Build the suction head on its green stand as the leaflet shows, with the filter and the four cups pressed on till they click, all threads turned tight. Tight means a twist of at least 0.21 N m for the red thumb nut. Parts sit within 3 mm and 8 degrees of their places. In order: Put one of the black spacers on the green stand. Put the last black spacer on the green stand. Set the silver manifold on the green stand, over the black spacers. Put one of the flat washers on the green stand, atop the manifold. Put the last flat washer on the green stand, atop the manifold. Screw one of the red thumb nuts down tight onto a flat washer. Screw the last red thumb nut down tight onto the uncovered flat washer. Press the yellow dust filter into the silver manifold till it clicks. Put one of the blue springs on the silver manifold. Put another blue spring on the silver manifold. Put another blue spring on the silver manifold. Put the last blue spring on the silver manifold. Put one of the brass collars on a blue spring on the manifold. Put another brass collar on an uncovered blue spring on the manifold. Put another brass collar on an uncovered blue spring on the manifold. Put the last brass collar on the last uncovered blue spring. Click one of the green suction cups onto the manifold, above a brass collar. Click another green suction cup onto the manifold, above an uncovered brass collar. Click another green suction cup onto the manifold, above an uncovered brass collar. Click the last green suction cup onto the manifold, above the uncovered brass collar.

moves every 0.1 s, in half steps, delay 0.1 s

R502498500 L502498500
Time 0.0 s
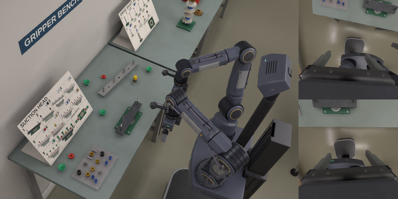C551 R570825519500600499534501594110e644753540 L553803452500600500533500594110e606754395

B504500499
B514500497
B526500494
B539500491
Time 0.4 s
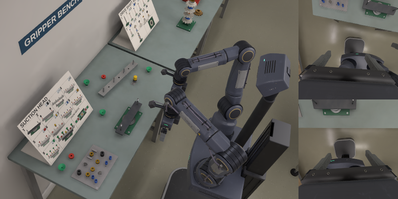C551 R566825521500600500535500594110e639753542 L548802454500600500534500594110e599754397

B549499488
L496502503 B556499486
B560499485
B560499486
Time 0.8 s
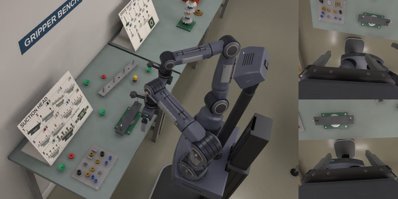C551 R548825532500600499538500593110e625753549 L528803465500600500538500593110e581754405

B560499486
B555500487
B546500489
R508498497 B537500491
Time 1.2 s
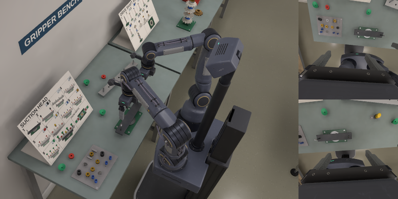C551 R525825546500600499542500591110e601753560 L502803481500600500542500591110e550754419

B525500494
B511500497
hold
hold
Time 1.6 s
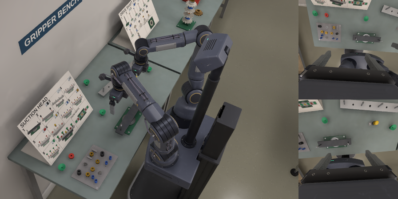C551 R520825549500600499543501590110e596753563 L497803484500600500543500590110e543754422

hold
hold
hold
hold
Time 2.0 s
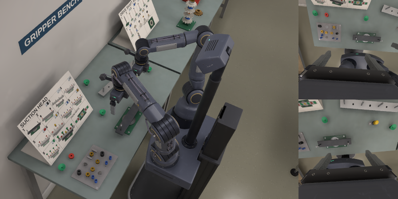C551 R520825549500600499543500590110e596753563 L496803484500600500543500590110e543754422

hold
R503500504500490500460 L497524492500498500460
R500504510500480500460 L489554484500498500460
R498510523500472500460 L482578477500498500460
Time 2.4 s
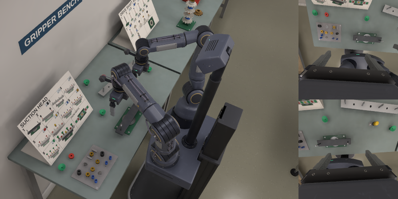C551 R520826550500600499536501593100e596753563 L495809483500600500542500591107e543754422

R497514539500468500460 L479590473500496500460
R497522562500464500470 L479598471500498500460
R495528576500464500500 L479598471500498502460
R493532587500464500500 L479598471500498502466
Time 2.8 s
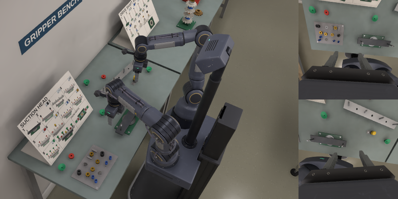C551 R519830561500600499514501599070e595753564 L490827477501600500541500591057e543754422

R492534591502466500500 L479594473
R491536597502468502500 L479598471500498500500
R491536595500470502500 L479596473
R492536595500470500500 L481594473500498502500
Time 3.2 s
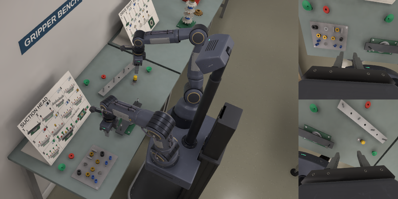C551 R516838582500600500489501599056e590755568 L485849471501600500539500592030e538754425

R492536595502472500500 L481596471
R492536595502472502500 L479596473500498502500
R492536595500470500500 L481592475500496502500
R491536597500470500500 L487576482
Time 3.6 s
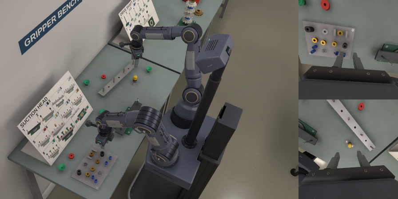C551 R514846603500600500467500594056e583758574 L480871466500600500538500593030e526756432

R491536595502470502500 L492552489
R492536595502468502500 L497526492
R492534591500466500500 L501504496500498500500
R493532585500466500500
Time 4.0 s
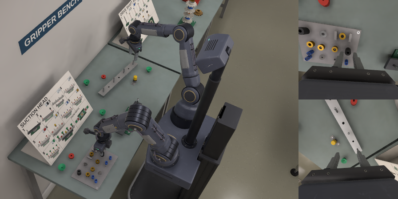C551 R512855627501600499443501582056e572768586 L479881463500600500536500593030e517759436

R491528577500464502500
R494522560502464502500
R497514541502466502500
R498506523500474502500
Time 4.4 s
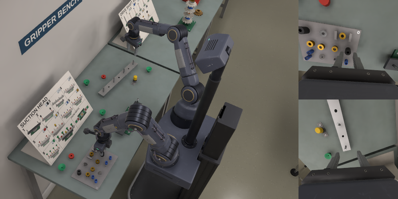C551 R510861641500600500423500564056e568777594 L479881463500600500536500593030e517759436

R499502508500482500500 L502500500
R500500500502490500500
hold
hold
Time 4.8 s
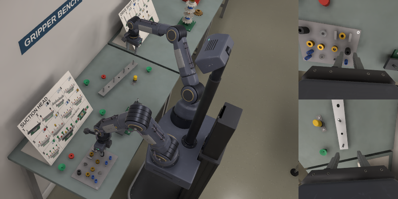C551 R510862642500600500418500557056e568778595 L479881464500600500536500593030e517759436

R502498500500500500500
hold
R502498498 L500506498
L497520496
L497526496
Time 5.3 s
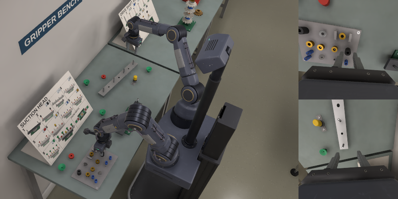C551 R510861642500600500418500557056e568778595 L478883463500600500536500593030e515760437

L498520498
L502512500
L502504500
hold
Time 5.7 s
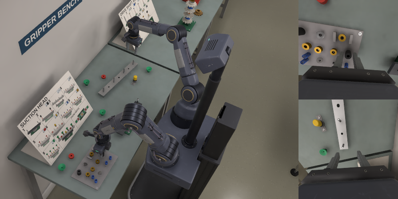C551 R510861642500600500418500557056e568778595 L478886463500600500536500593030e513761439

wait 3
L502498498
hold
hold
L502498498500500500482
hold
hold
L502500500
hold
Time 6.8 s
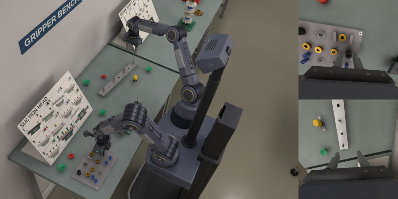C551 R510861642500600500418500557056e568778595 L478886463500600500536500593020e513761438

hold
L502496498
L502470500
L505442505500500502490
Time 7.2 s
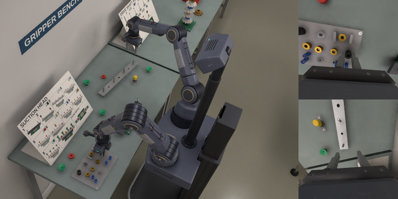C551 R510862642500600500418500557056e568778595 L478884463500600500536500593019e515760437

L516422523
L526416544
L536424565
L545440579
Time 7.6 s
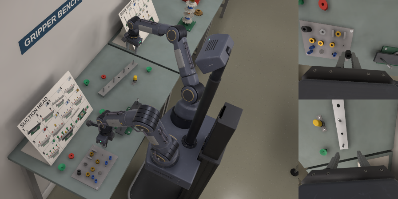C551 R510861642500600500418500557056e568778595 L483867472499600500536500593019e527755433

L550456589
L551464593
L551474594
L554480596
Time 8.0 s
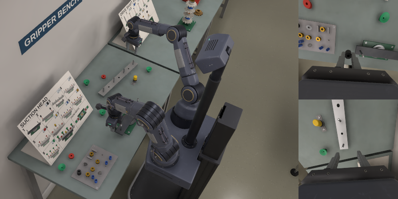C551 R510861642500600500418500557056e568778595 L494858493499600499536501593019e528754438

L554486596
L554490596
L554494596
L553496594
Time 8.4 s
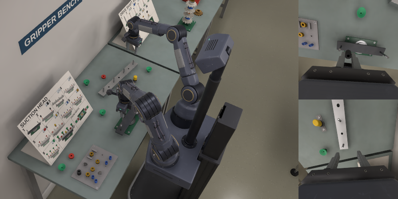C551 R510862642500600500418500557056e568778595 L504856511499600499536501593019e526754448

L554500596
L554504596
L551508594
L551512591
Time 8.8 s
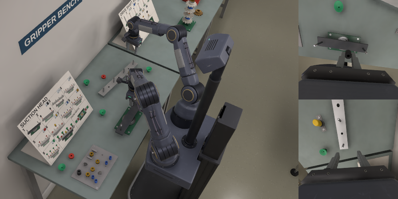C551 R510862642500600500418500557056e568778595 L516857533499600499536501593019e525757465

L541516572
L527518548
L512510522
hold
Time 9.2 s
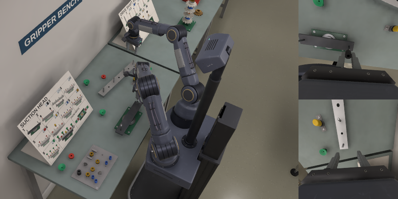C551 R510862642500600500418500557056e568778594 L523861547499600499536501593019e527761480

hold
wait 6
L501498496
hold
hold
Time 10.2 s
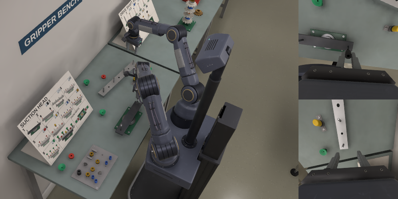C551 R510862642500600500418500557056e568778594 L523860547499600500536500593019e527761480

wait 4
L500502498
L500506498
L498510498
L499510496
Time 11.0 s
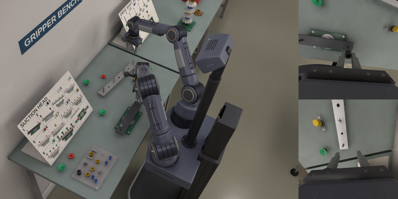C551 R510862642500600500418500557056e568778594 L523862547499600500536500593019e527761481

L501510496
L502508498
L502508498
L500510498
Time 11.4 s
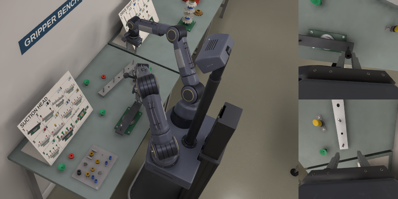C551 R510862642500600500418500557056e568778594 L523864547499600500536500593019e526762482

L500510498
L502510498
L502510498
L502510498
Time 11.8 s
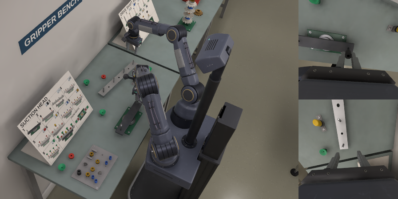C551 R510862642500600500418500557056e568778594 L523867547499600500536500593019e526763483

L501510496
L501510496
L502510498
L500510498
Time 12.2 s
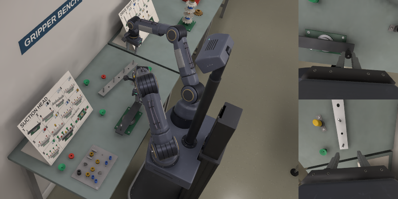C551 R510862642500600500418500557056e568778594 L523869547499600500536500593019e526763484

L500510498
L502510498
L502510498
L502510498
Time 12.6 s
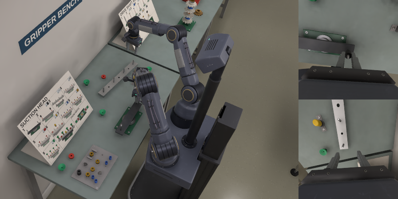C551 R510862642500600500418500557056e568778594 L523872547499600500536500593019e525764486

L500510498
L500508498
L501510496
L501510496
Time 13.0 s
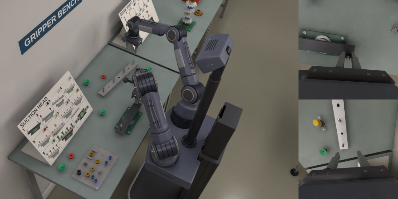C551 R510862642500600500418500557056e568778594 L523874547499600500536500593019e525765487

L502510498
L502510498
L500510498
L500508498
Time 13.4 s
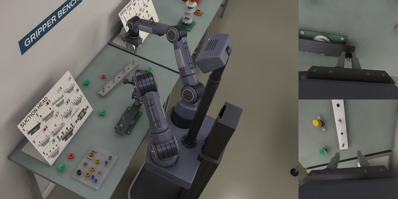C551 R510862642500600500418500557056e568778594 L523877547499600500536500593019e525766488

L502506498
hold
hold
L501502496500500500510
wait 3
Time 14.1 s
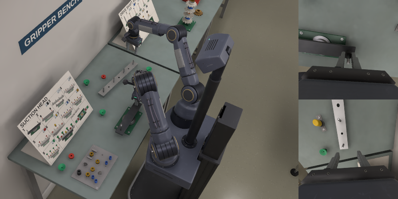C551 R510862642500600500418500557056e568778594 L523878547499600500536500593019e524766489

hold
hold
L502490498
L502468498
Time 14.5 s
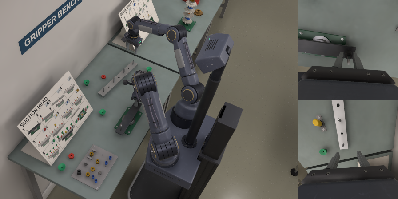C551 R510862642500600500418500557056e568778594 L523878547499600500536500593029e524767489

L499446496
L494434489
L485434474
L471444448500498500500
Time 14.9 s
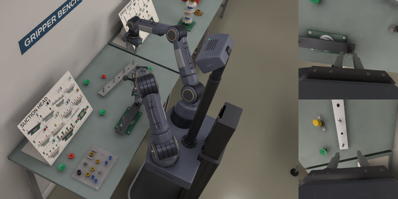C551 R510862642500600500418500557056e568778594 L522866546499600500536500593029e526763483

L456460426
L446476412
L443488407500498500500
L445496408
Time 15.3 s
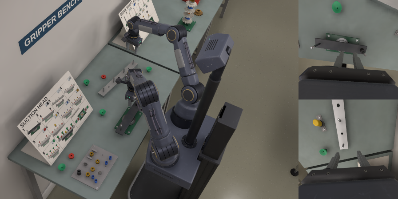C551 R510862642500600500418500557056e568778594 L510859527500600500535500594029e524757463

L443500407
L443506411
L445510408500498500500
L445512408
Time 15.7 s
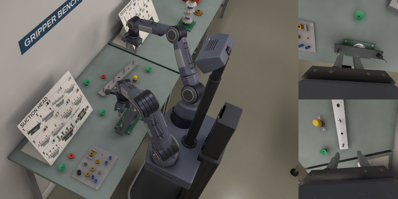C551 R510862642500600500418500557056e568778595 L497860507500600501534499594029e524755449

L445512408498498500500
L443514411
L443518409
L445520408
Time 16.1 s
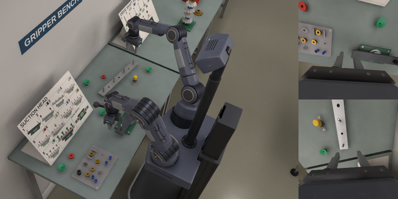C551 R510862642500600500418500557056e568778595 L485863487500600500533500594029e524756440

L445518410500498500500
L443520409
L446522412
L446524412
